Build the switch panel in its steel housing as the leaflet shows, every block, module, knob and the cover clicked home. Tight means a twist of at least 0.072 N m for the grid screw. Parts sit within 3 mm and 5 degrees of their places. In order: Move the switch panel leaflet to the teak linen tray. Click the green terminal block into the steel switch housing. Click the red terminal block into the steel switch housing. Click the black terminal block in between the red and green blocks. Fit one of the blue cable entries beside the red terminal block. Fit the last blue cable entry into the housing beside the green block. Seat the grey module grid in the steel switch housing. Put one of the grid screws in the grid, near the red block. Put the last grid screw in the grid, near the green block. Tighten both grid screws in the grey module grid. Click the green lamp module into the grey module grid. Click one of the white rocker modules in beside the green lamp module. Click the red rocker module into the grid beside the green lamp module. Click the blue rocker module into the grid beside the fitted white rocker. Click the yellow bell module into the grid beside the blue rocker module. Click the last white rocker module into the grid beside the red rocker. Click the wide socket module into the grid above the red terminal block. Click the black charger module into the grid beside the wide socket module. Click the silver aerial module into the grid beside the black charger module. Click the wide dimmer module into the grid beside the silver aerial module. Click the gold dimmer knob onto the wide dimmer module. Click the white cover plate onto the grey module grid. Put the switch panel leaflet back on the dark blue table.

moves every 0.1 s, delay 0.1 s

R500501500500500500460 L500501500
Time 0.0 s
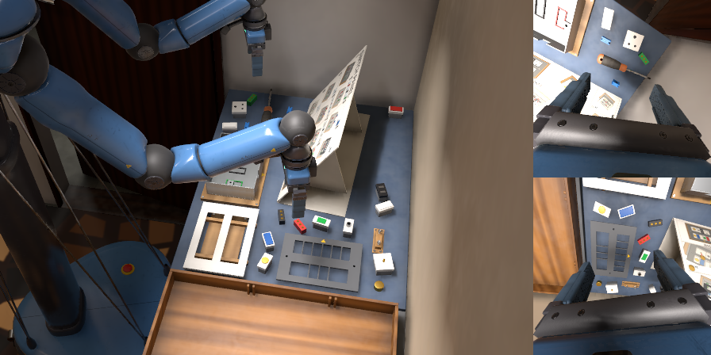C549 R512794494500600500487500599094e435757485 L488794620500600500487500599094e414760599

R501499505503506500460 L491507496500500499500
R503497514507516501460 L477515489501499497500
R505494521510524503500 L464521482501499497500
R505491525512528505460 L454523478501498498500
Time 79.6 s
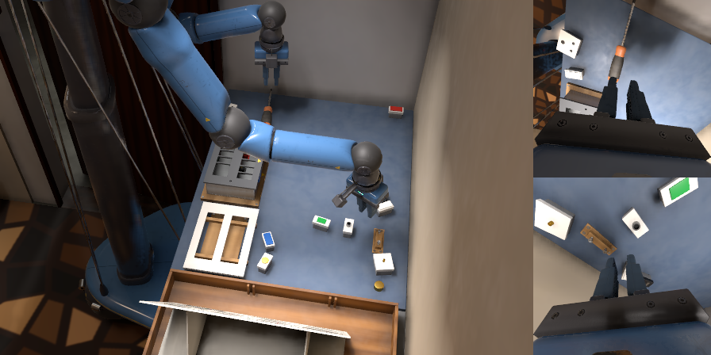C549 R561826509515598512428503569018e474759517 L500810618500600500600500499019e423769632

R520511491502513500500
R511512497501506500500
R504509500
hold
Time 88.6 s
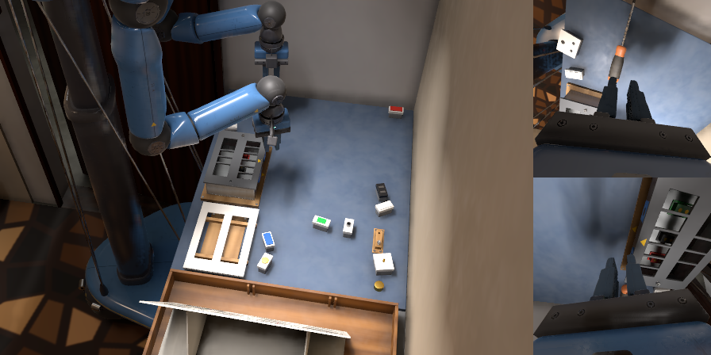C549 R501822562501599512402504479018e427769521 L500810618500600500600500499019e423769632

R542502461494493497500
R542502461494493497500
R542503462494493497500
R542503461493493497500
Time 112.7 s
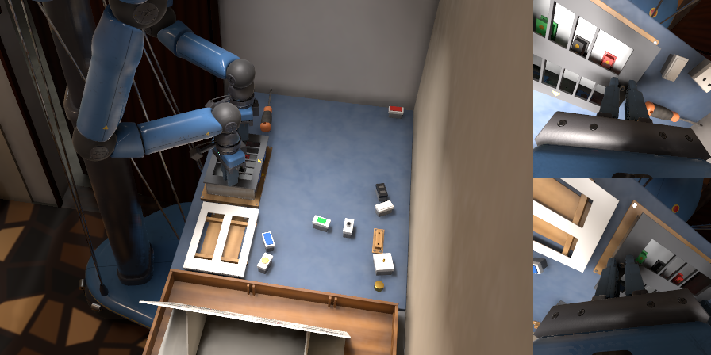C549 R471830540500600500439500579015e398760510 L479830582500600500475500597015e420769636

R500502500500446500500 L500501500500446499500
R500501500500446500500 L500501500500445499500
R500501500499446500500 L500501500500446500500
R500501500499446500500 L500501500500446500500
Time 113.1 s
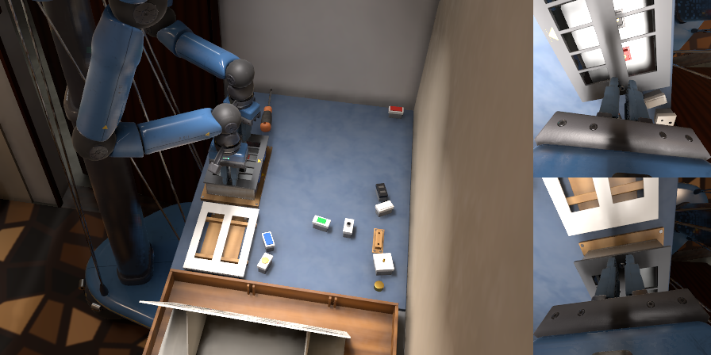C549 R471830540500600500400500508015e397760510 L479830582500600500412500547015e420769636

R500501500500445500500 L500501500500445500500
R500501500500445500500 L500501500500446500500
R500501500500445500500 L500501500500446500500
R500501500500458500485 L500501500500458500485
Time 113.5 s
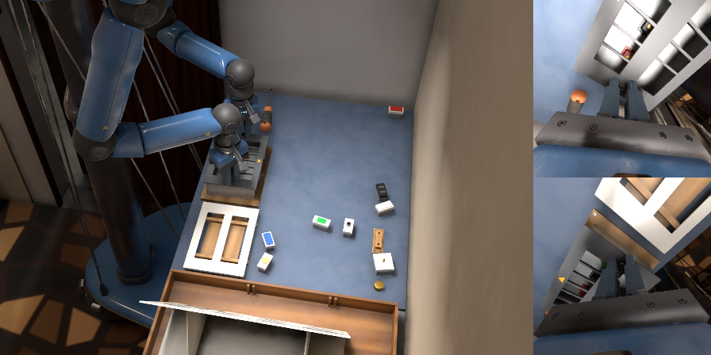C549 R471830540500600500428500431015e397760510 L479830582500600500406500467015e420769636

R500501500500481500500 L500501500500480500500
R500501500500496500500
hold
R500501500500500500500
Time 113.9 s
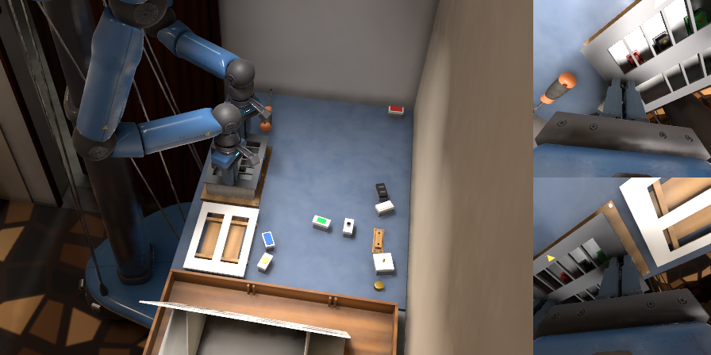C549 R471830540500600500449500414008e397760510 L479830582500600500419500442008e420769636

L500501499500500500500
R500501500500512500500 L500501499500512500500
R500501500500535500500 L500501499500534500500
R500501500500550500500 L500501499500550500500
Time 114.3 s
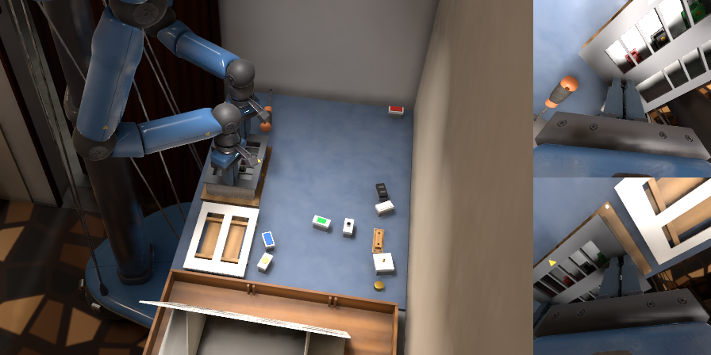C549 R471830540500600500437500422008e397760510 L479830582500600500411500454008e420769636

R500501500500554500500 L500501499500554500500
R500501500500554500500 L500501499499555500500
R500501500500554500500 L500501499499555500500
R500501500500554500500 L500501499500555500500
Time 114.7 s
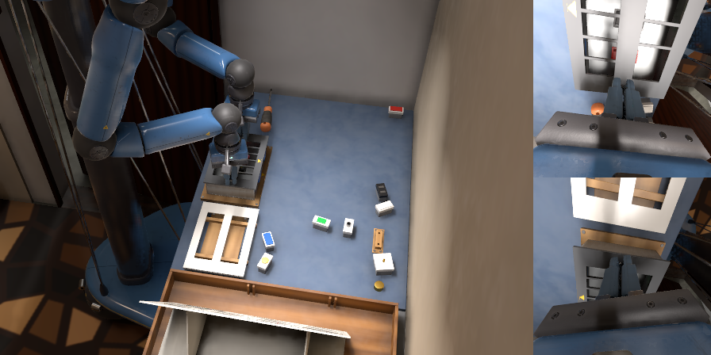C549 R471830540500600500400500493008e398760510 L479830582500600500406500534008e420769636

R500501500500554500500 L500501499500554500500
R500501500500554500500 L500501499500554501500
R500501500500555500500 L500501499500554501500
R500501500500555500500 L500501499500555500500
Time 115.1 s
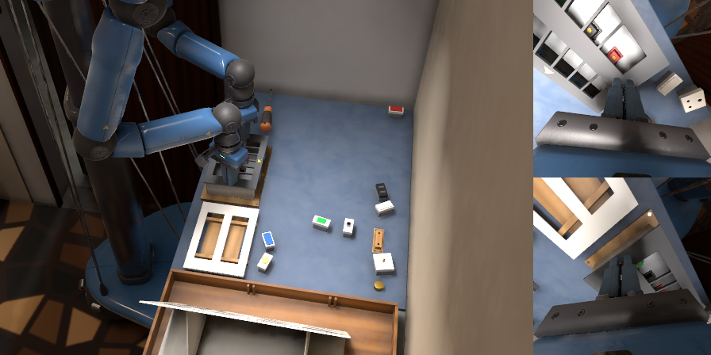C549 R471830540500600500428500569008e398761510 L479830582500600500462500592008e420769636

R500501500500554500500 L500501499499555500500
R500501500500554499500 L500501499499554501500
R500501500500555499500 L500501499500554500500
R500501500500555500500 L500501499500555500500
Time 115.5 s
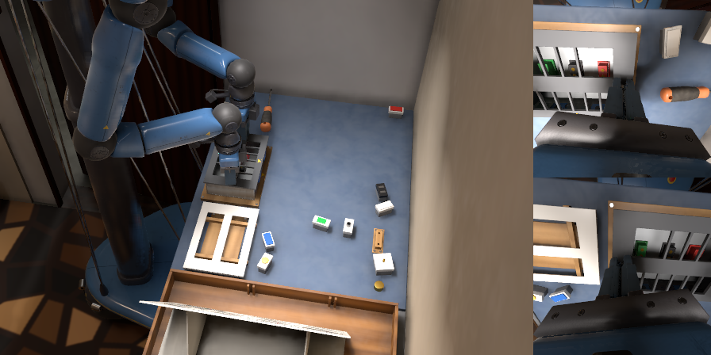C549 R471830540500600500503500600008e398761510 L479830582500600500543500590008e420769636

R500501500500554500500 L500501499500555500500
R500501500500554500500 L500501500500554500500
R500501500500555500500 L500501500500554500500
R500501500500555500500 L500501500500554500500
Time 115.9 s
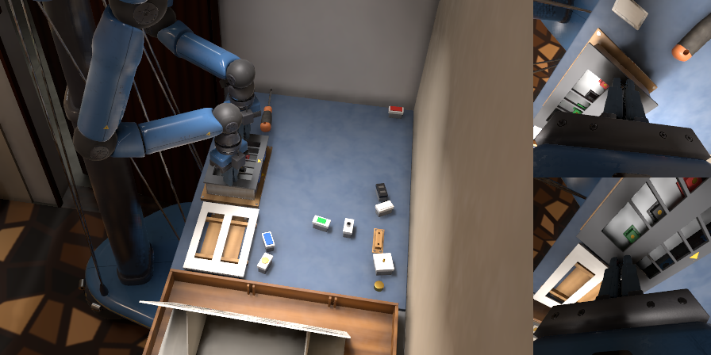C549 R471830540500600500576501565008e398761510 L479830582500600500596500529008e420769636

R500501500500554500500 L500501500500555500500
R500501500500554500500 L500501500500555500500
R500501500500554500500 L500501500500554501500
R500501500500555500500 L500501500500554501500
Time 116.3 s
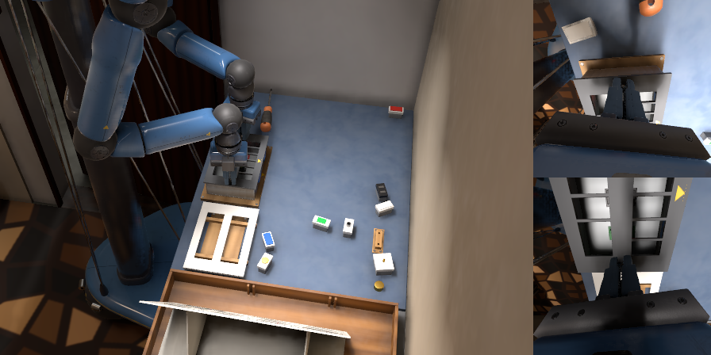C549 R471830540499600500599501488008e398761511 L479830582500600500586500448008e420769636

R500501500500555500500 L500501500500554500500
R500501500500542500500 L500501500500542500500
R500501500500520500500 L500501500500520500500
hold
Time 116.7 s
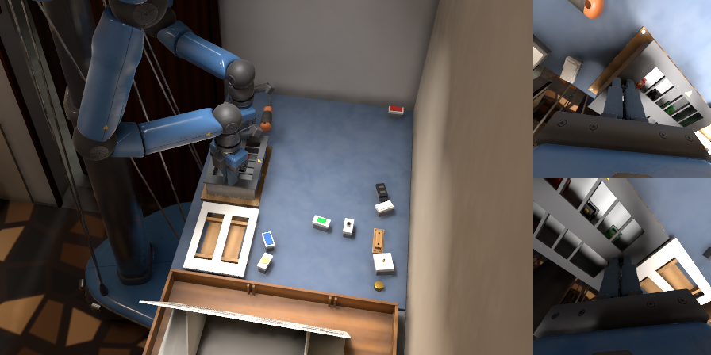C549 R471830540500600500571501430008e398761511 L479830582500600501537501407008e420769636

hold
R500501500500500500510 L500501500500500500510
R500501500500500500507 L500501500500500500507
hold
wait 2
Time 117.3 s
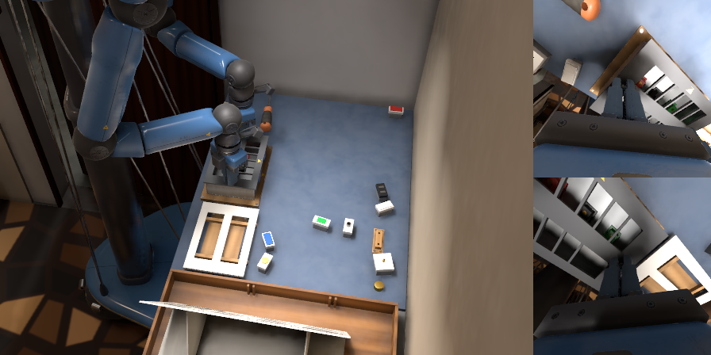C549 R471830540500600500568501426008e398761511 L479830582500600500533500405008e420769636

hold
R500501500500496500500 L500501500500496500500
R500501500500477500500 L500501500500477500500
R500501500500456500500 L500501500500457500500
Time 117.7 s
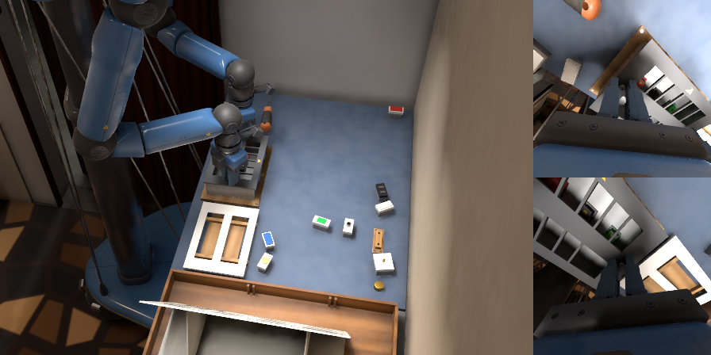C549 R471830540500600500570501428015e398761511 L479830582500600500535500406015e420769636

R500501500500447500500 L500501499500448500500
R500501500500446500500 L500501499500446500500
R500501500500446500500 L500501500500445500500
R500501500500446500500 L500501500500445500500
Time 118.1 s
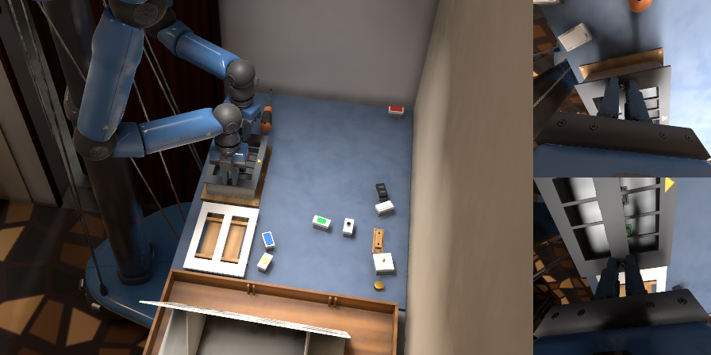C549 R471830540500600500600500494015e398761511 L479830582500600500589500454015e421769636

R500501500500445500500 L500501500500445500500
R500501500500445500500 L500501500500446500500
R500501500500446500500 L500501500500446500500
R500501500500446500500 L500501500500446500500
